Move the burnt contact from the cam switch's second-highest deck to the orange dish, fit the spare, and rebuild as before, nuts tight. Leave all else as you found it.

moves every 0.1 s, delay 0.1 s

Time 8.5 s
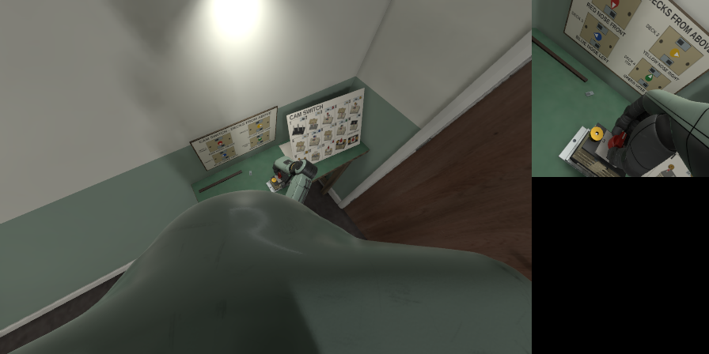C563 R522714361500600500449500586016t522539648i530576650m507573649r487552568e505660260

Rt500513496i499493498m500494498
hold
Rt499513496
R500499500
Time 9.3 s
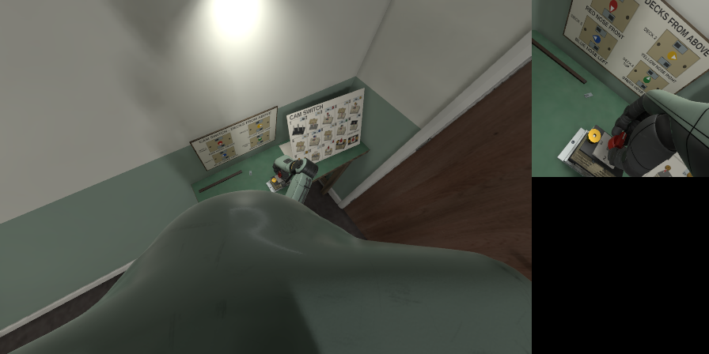C563 R522711361500600500449500586017t521539648i531576650m507573650r487552568e505660260

R500493500
hold
hold
R508497501
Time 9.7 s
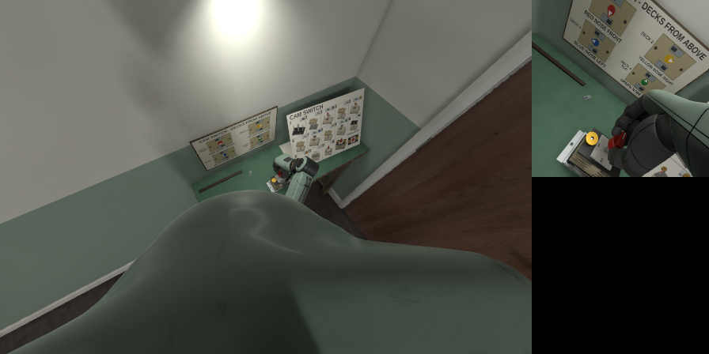C563 R522709361500600500449500586017t521539648i531576650m507573650r487552568e505660260

R518496503500499500500
R530500505t498512496m501495497
R540507507500499500500
R544517507499498500500
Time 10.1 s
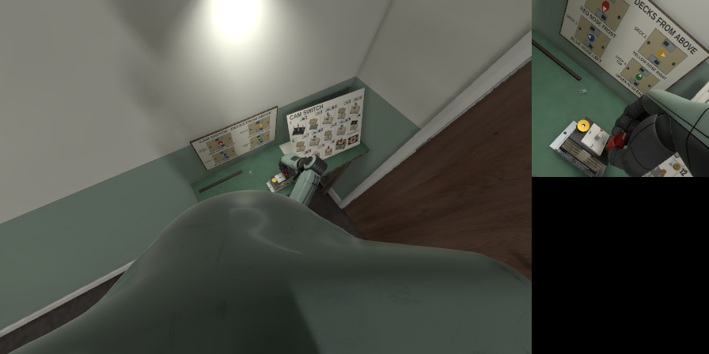C563 R532709363500600500448500585017t520539648i531576650m508573650r487552568e509659264

R542525507
R533534505500499499500i499494498m500494498
R523539503501499499500
R513536502501499499500
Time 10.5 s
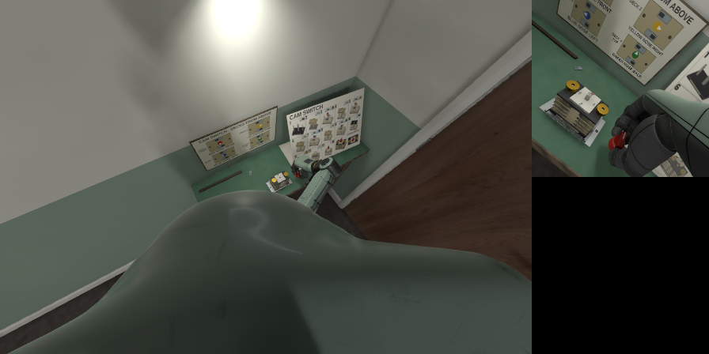C563 R548722365499600499445500584017t519539648i531576650m508574649r487552568e518655273

R505529501t500512497
R501520500
R500512500500500499500
R500505500
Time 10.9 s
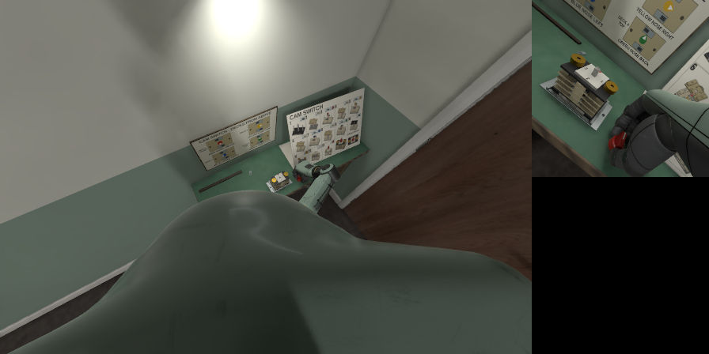C563 R551733365500600500445500583017t519539648i531576649m508574650r487552568e522653277

hold
hold
Rt500506498i499497499m500497499
R500500500500499500500t500500499i500499500m500499500
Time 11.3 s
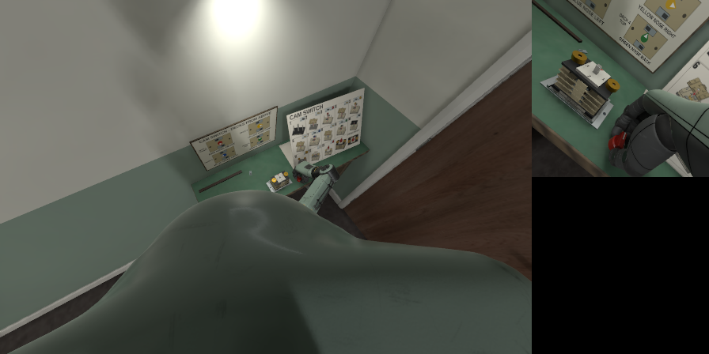C563 R551734365500600500445500583017t519539648i531576649m508574650r487552568e522653277

Rt500499500i500501500m500501500
hold
Rt500499500i500501500m500501500
Ri500501500m500502500
